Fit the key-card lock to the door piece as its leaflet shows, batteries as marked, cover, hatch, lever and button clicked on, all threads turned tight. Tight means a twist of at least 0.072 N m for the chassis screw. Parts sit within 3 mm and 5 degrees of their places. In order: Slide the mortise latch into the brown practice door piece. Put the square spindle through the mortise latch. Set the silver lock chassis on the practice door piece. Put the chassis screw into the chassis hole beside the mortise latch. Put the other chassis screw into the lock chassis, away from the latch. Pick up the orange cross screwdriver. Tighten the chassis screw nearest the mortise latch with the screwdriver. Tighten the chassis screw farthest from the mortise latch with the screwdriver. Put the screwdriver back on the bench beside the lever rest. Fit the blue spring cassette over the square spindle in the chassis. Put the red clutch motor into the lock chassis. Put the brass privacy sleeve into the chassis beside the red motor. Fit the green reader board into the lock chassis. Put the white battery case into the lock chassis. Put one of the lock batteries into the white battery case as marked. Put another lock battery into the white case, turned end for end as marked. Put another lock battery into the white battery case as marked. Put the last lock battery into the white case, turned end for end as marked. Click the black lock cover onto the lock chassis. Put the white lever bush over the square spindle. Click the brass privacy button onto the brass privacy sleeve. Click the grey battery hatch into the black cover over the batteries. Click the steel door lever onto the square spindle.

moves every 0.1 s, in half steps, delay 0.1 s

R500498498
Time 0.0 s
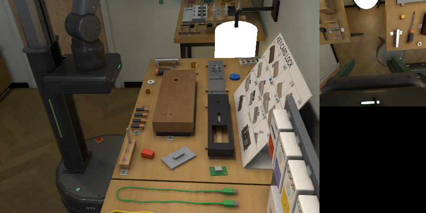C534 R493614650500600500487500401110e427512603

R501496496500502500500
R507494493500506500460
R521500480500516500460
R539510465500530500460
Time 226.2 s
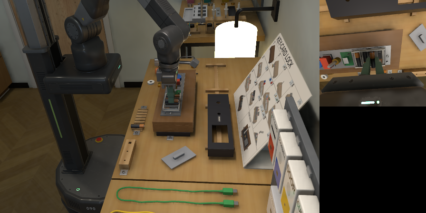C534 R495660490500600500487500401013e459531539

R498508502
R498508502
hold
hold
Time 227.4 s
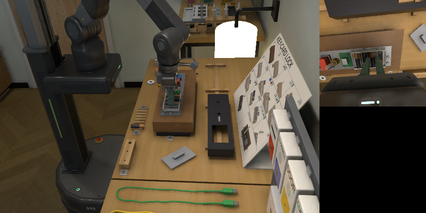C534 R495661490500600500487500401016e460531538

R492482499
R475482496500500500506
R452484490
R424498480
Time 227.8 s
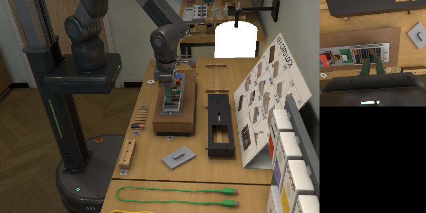C534 R492658489500600500487500401016e457529539

R400520474
R396540471
R404552473
R424550480
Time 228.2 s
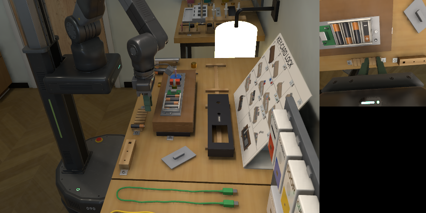C534 R472663483500600500487500401022e450528533

R447538489
R471520495
R488508500
hold
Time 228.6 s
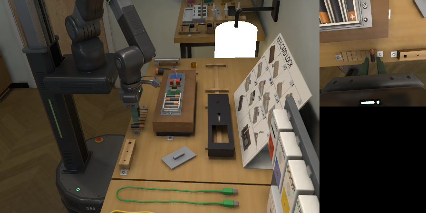C534 R462670481500600500487500401022e448532526

hold
hold
R500508502
R500518502
R500530502
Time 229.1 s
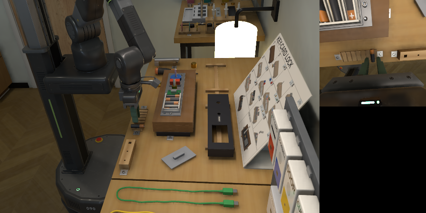C534 R462671481500600500487500401022e448532525

R498536502
R498530502
R498518502
hold
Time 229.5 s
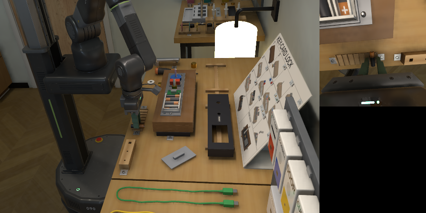C534 R462678481500600500487500401022e452537521

hold
R498498502500500500488
hold
hold
hold
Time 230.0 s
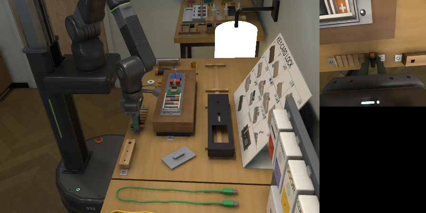C534 R462679481500600500487500401022e452537521

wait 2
R500500502500500500497
R500500502500500500497
R500500502500500498497
R498500502498500498497
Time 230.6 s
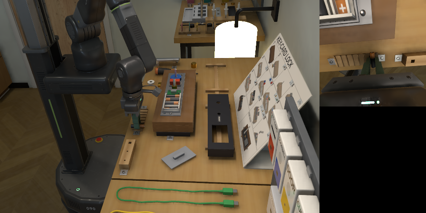C534 R462679481500600500487500401013e452537521

R498500502498502500505
hold
hold
R500494500
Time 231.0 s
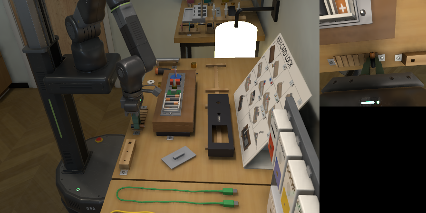C534 R462679481500600500486499401013e452537521

R500486502
R502472502500512500500
R507460503500526500500
R517448503500550500500
